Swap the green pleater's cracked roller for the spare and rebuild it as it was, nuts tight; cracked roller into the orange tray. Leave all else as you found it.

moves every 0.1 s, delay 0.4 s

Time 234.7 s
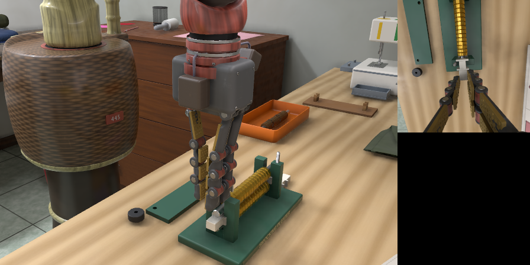C521 R505566364500600500580500440015e456453447

R500501502
R500502501
R499503501
R499504501
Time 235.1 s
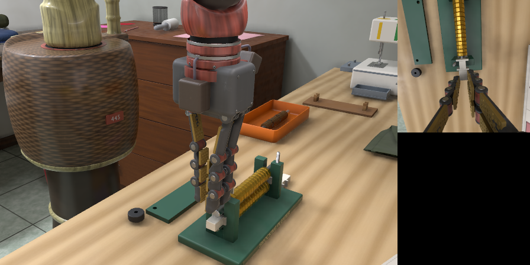C521 R505567364500600500580500440015e457453447

R500504501
R500504501
R500503501
R500504501
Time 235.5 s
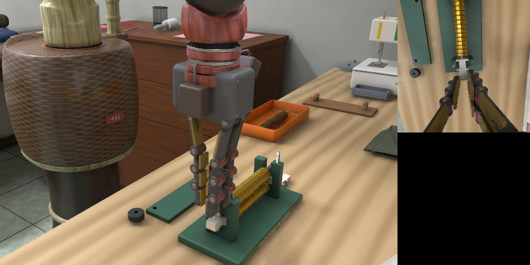C521 R505568364500600500580500440015e457454447

R500503501500500500515
hold
hold
hold
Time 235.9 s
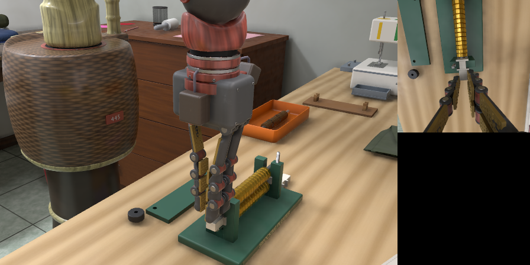C521 R505571364500600500580500440015e457455446

hold
hold
hold
hold
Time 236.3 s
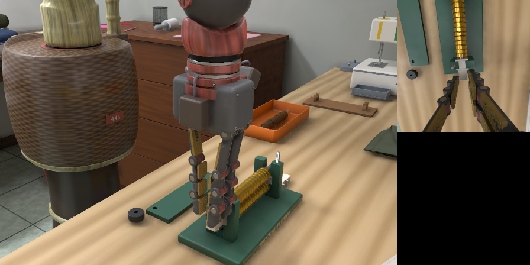C521 R505572364500600500580500440024e457456446

hold
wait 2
R499497503
hold
hold
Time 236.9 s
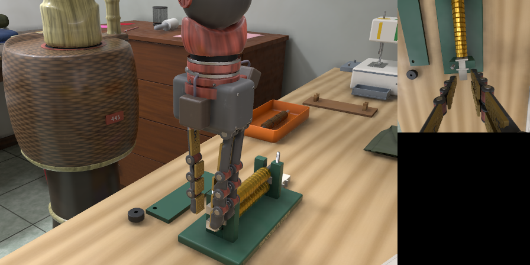C521 R505572364500600500580500440030e457456446

hold
hold
R499486501
R501473503499497500500
R508465512499483499500
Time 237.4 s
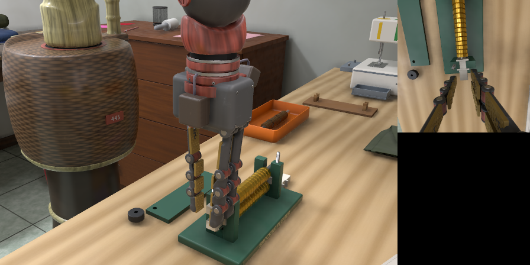C521 R505572364500600500580500440030e457456446

R515468524500466500500
R522477533500455500500
R526486538500450500500
R527493540501449501500
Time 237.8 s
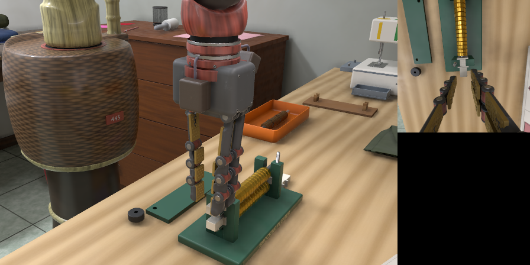C521 R505565364500600499583499444030e456452448

R528494539501449501500
R528497540501449500500
R528497540500448499500
R527500541500448500500
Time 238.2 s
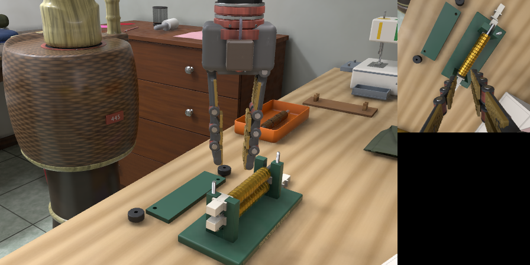C521 R515557379501600499600500508030e459442456

R527502540500449500500
R526508539501449500500
R525513537501449500500
R524520534501449500500
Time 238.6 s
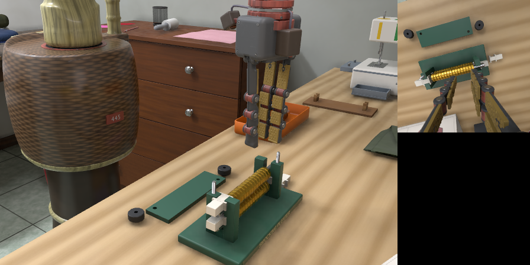C521 R527556395500600499567500574030e465438465

R521527530501449499500
R515535524501449499500
R510538517500451499500
R505533509500460499500
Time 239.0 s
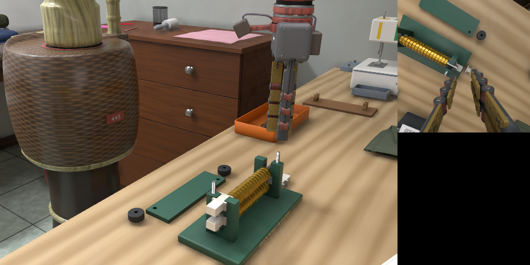C521 R539561412500600499497501600030e471437473

R501525503500471499500
R499513501500485499500
R498503501500495500500
hold
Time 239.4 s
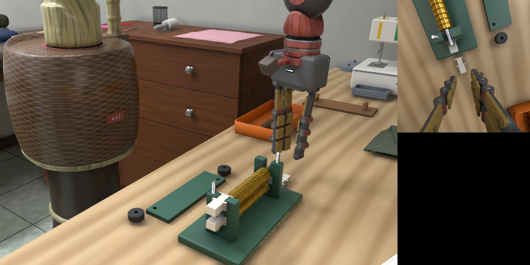C521 R545577421500600500431500573030e478444475

hold
R499498500
hold
R498498499
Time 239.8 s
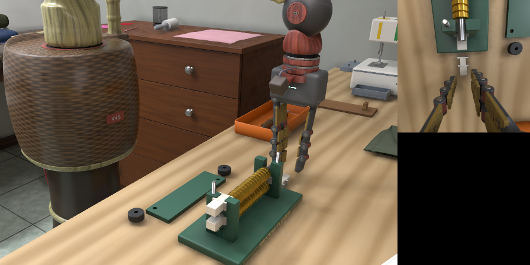C521 R546582421500600500418500558030e480448474

R498498498
hold
Re504501495
hold
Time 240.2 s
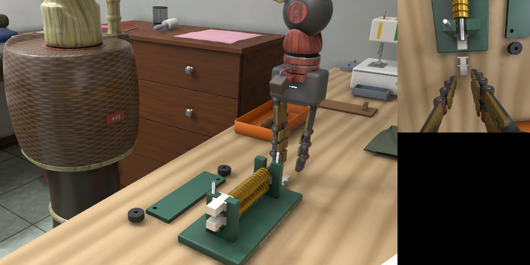C521 R546582421500600500419500558030e481448474

hold
R498506501500500499500
R498514501
R498516501
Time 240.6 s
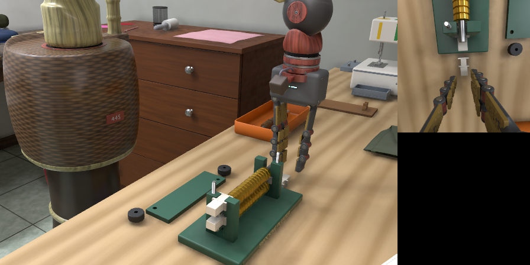C521 R545582421500600500419500558030e481448474

R499511500
hold
R498499500
hold
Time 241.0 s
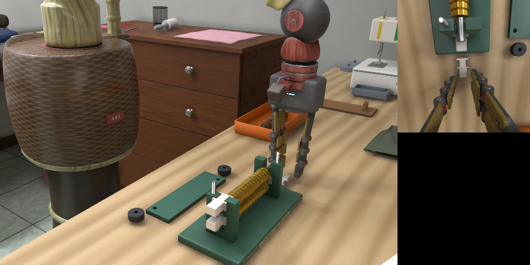C521 R545586421500600500419500558030e481449473

R499498500500500500479
hold
R499499500
hold
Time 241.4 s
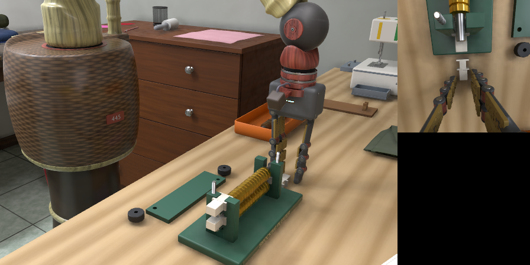C521 R545588421500600500419500558030e482451472

hold
hold
hold
hold
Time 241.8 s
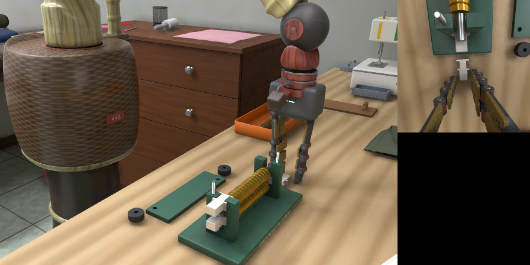C521 R545589421500600500419500558029e482451472

hold
hold
hold
hold
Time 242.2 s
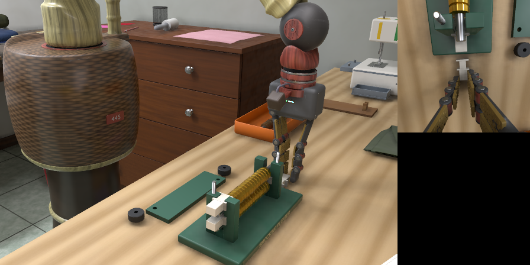C521 R545589421500600500419500558015e482451472

R499485500
R499470500
R499455499
R496449499
R493446491
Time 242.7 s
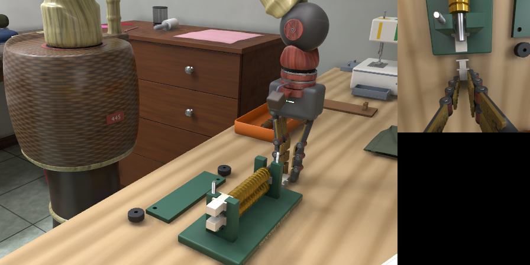C521 R545589421500600500419500558015e482451472

R487453484501501501500
R479473473
R475493467500501500500
R482512476
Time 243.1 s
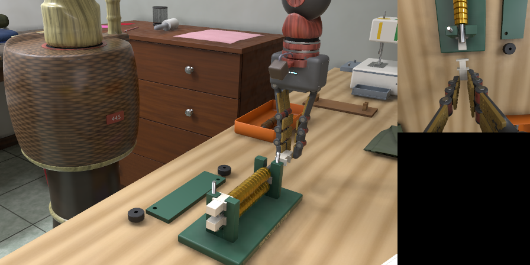C521 R545572421501600499419501558015e478441476

R493519491
R499515501
hold
hold
